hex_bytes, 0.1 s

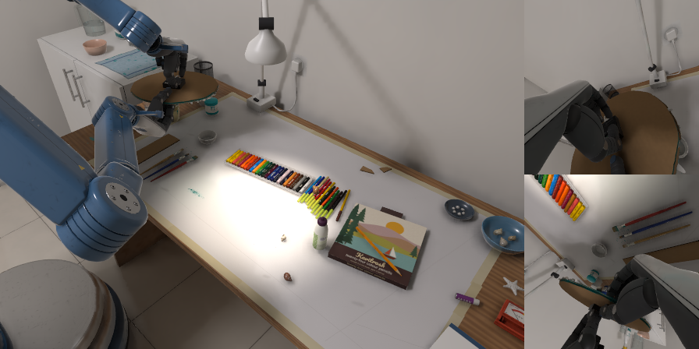R -302 621 1129, 26 -14 96, 3 99 14, 0, tips 22 39 179, 29 59 163, 7 59 156, -15 58 154, -39 98 155. L -277 591 1209, 1 98 18, -18 18 -97, 6, tips 25 -47 154, 25 -88 157, 9 -62 105, -14 -57 93, -30 -55 84. Camera 1551, 0 64 77, 100 0 0

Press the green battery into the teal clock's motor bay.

800800800800800800FFF8008008008008008008008008008008008008008008007FF7FD7B9800800800ED3800800800800800800800800800800800800800800800
